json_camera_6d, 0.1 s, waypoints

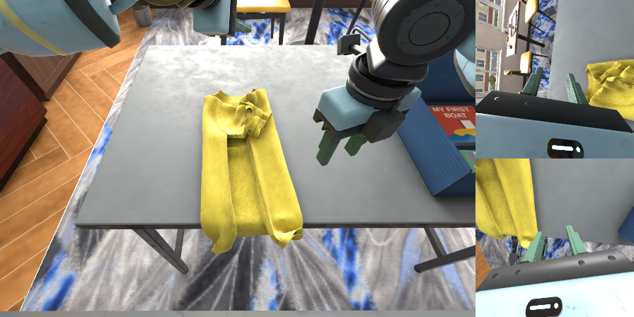R 162 -11 375, 1 58 81, 94 -29 20, 45. L 14 -266 415, 47 -25 85, -8 94 32, 46. Base. Head 0 54. Camera 413, 0 -58 -81
{"right": {"position": [0.162, -0.011, 0.375], "rotation": [-0.353, -0.760, 0.546, 0.935, -0.292, 0.199], "gripper": 0.045}, "left": {"position": [0.014, -0.266, 0.415], "rotation": [0.882, 0.217, -0.419, -0.077, 0.943, 0.325], "gripper": 0.046}, "base": [0.000, 0.000, 0.000], "head": [-0.002, 0.950]}

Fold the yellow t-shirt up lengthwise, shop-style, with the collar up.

{"right": {"position": [0.161, -0.011, 0.374], "rotation": [-0.344, -0.764, 0.546, 0.939, -0.283, 0.195], "gripper": 0.045}, "left": {"position": [-0.036, -0.252, 0.418], "rotation": [0.954, 0.043, -0.298, -0.025, 0.998, 0.062], "gripper": 0.046}, "base": [0.000, 0.000, 0.000], "head": [-0.001, 0.948]}
